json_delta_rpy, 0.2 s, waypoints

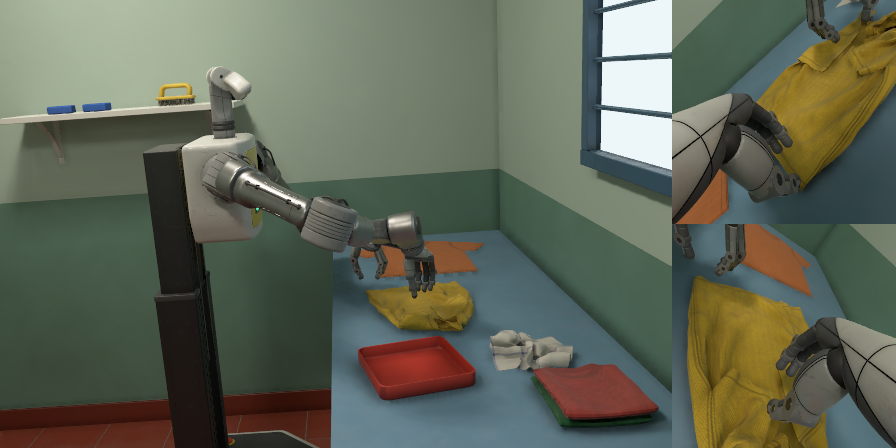R 567 -142 883, -1 0 -100, 48 88 0, 39, tips 14 23 134, 25 78 135, 6 79 135, -11 80 131. L 445 80 868, 5 0 -100, -99 14 -5, 35, tips 14 -25 134, 25 -76 135, 7 -77 135, -11 -78 131. Base. Camera 362 -1894 1482, 0 98 -22, 100 -1 -7

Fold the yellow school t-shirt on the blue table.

{"right": {"position": {"x": -0.1, "y": 0.3, "z": 0.1}, "rotation": {"roll": 0.0, "pitch": 0.1, "yaw": -0.1}, "thumb": {"thumb_x": 0.1, "thumb_y": -0.2, "thumb_z": -0.1}, "index": {"index_x": 0.0, "index_y": -0.1, "index_z": 0.0}, "middle": {"middle_x": 0.0, "middle_y": -0.1, "middle_z": 0.0}, "ring": {"ring_x": 0.0, "ring_y": 0.6, "ring_z": 0.0}}, "left": {"position": {"x": 0.3, "y": -0.4, "z": 0.1}, "rotation": {"roll": 0.0, "pitch": 0.1, "yaw": -0.1}, "thumb": {"thumb_x": 0.0, "thumb_y": -0.8, "thumb_z": 0.1}, "index": {"index_x": 0.0, "index_y": 0.0, "index_z": -0.2}, "middle": {"middle_x": 0.0, "middle_y": 0.1, "middle_z": 0.0}, "ring": {"ring_x": 0.0, "ring_y": 0.1, "ring_z": 0.0}}, "base": {"forward": 0.0, "left": -0.1, "turn_left": 0.0}}
